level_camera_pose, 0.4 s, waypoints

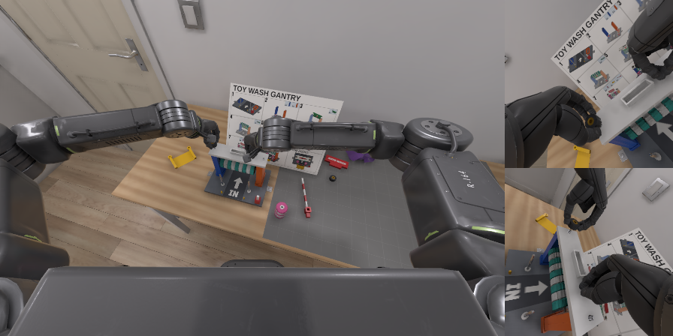R -1 456 355, 0 100 0, -48 0 88, 0, tips 12 36 104, 20 42 105, 5 41 104, -8 34 48, -18 34 44. L -136 434 393, 0 100 0, -28 0 -96, 19, tips 13 -22 104, 20 -54 105, 5 -54 105, -9 -36 47, -19 -35 43. Base. Head 0 56. Camera 625, 0 83 55, 100 0 0
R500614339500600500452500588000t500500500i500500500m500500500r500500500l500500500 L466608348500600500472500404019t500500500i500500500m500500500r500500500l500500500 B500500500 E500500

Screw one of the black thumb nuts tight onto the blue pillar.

R500616339500600500452500588000t501511497i499496499m500496498r499501498l500501499 L466611350501600499472499404005t501488496i499507498m501506497
